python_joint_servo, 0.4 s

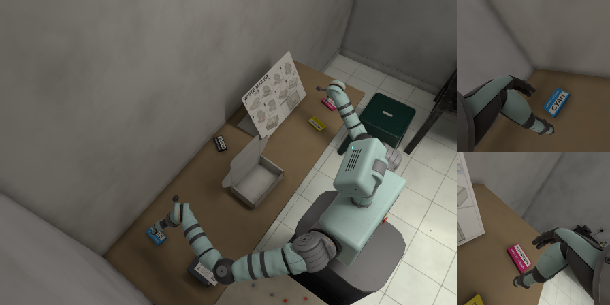R joints 23 35 27 90 35 -115 96, 461 -597 140, 17 2 -98, 15 -99 1, 70, tips 12 -2 104, 18 81 105, 3 81 105. L joints 50 59 -39 72 61 -91 119, 607 479 141, 20 -7 -98, -38 -92 -1, 70, tips 12 2 105, 18 -80 106, 3 -81 106. Torso joints 286. Base. Camera 14 586 1542, 38 -35 -86, -74 -66 -6
right.servo_j([0.402, 0.614, 0.464, 1.571, 0.604, -2.002, 1.671])
right.gripper.move(0.070)
right.move_thumb(0.012, -0.002, 0.104)
right.move_index(0.018, 0.081, 0.105)
right.move_middle(0.003, 0.081, 0.105)
left.servo_j([0.873, 1.034, -0.684, 1.255, 1.065, -1.587, 2.078])
left.gripper.move(0.070)
left.move_thumb(0.012, 0.002, 0.105)
left.move_index(0.018, -0.080, 0.106)
left.move_middle(0.003, -0.081, 0.106)
torso.move(0.286)
base.move(0.000, 0.000, 0.000)

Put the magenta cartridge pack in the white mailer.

right.servo_j([0.530, 0.679, 0.484, 1.296, 0.460, -1.976, 1.891])
right.move_thumb(0.013, -0.002, 0.104)
left.servo_j([1.067, 0.843, -0.711, 0.809, 0.965, -1.587, 2.199])
left.move_index(0.018, -0.081, 0.106)
